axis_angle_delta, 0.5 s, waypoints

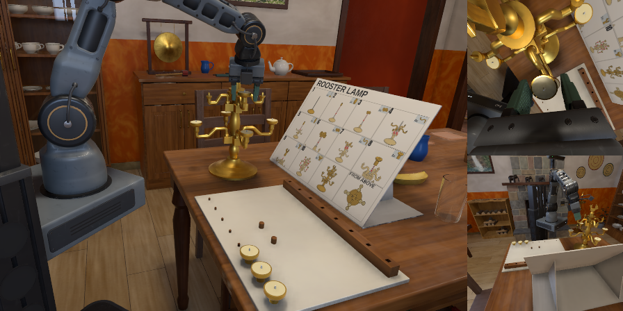R 468 -237 1044, 30 17 -94, 47 -88 -1, 52. Base. Camera -406 -669 1211, 83 44 -35, 48 -88 4

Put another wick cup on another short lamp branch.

position: -0.7 -0.4 1.3; rotation: -0.92 -0.40 0.02 0.5; gripper: 5.2
base: 0.0 0.0 0.0
